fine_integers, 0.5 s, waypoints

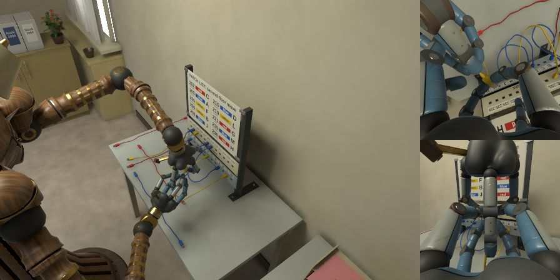R 643 -40 1029, 80 52 31, 57 -47 -68, 34, tips 0 -26 179, 26 0 179, 0 28 178, -26 0 179. L 696 -7 1029, 26 17 -95, -54 84 0, 9, tips 0 14 161, 116 0 177, 0 -15 161, -117 0 177. Base. Camera 374 -921 2049, 33 68 -65, 91 -42 2
64344,-4024,102914,-14086,1535,-15140,3414,0,-2616,17869,2646,11,17866,-26,2758,17842,-2649,8,17886,69560,-732,102918,-8040,27214,1270,940,0,1446,16096,11570,-9,17673,44,-1454,16111,-11679,40,17696,0,0,0

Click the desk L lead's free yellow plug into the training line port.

66687,-2559,102667,-14080,1511,-15130,2804,0,-2230,17919,2121,11,17871,-26,2386,17845,-2118,8,17891,69271,-867,102805,-8036,27246,1280,0,0,786,15629,11563,-9,17679,37,-319,15245,-11646,39,17711,-5,-2,-4
